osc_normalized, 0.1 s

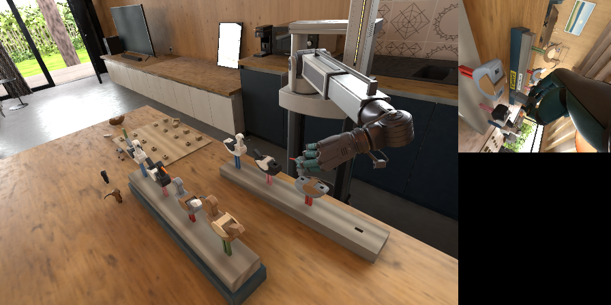R 658 299 1120, -4 -90 -43, 100 -4 -1, 14, tips 15 33 122, 23 62 123, 6 61 123, -8 29 66, -17 30 58. Base. Camera 1189 560 1541, -58 -60 -54, -66 74 -11

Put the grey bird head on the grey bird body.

[0.001, -0.002, -0.005, 0.000, 0.000, 0.000, 1.00, 0.000, 0.000, 0.000, 0.000, 0.000, 0.000, 0.000, 0.000, 0.000, 0.000, 0.000, 0.000, 0.000, 0.000, 0.000, 0.000, 0.000, 0.000]
